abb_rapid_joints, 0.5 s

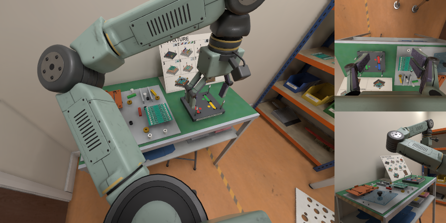R joints -31 112 53 116 52 109 73, 492 -191 245, 0 0 -100, -14 99 0, 100. Torso joints 556. Base. Camera 233 -15 503, 66 -13 -74, -19 -98 0
MoveAbsJ [-30.8,112.3,53.2,116.0,51.7,109.3,72.6], vmax, fine, tool0;
g_MoveTo 99.9;
Set_torso [555.7];
Set_base [0.0,0.0,0.0];

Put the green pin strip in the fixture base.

MoveAbsJ [-42.9,111.0,57.7,107.5,57.8,111.7,65.1], vmax, fine, tool0;
g_MoveTo 32.6;
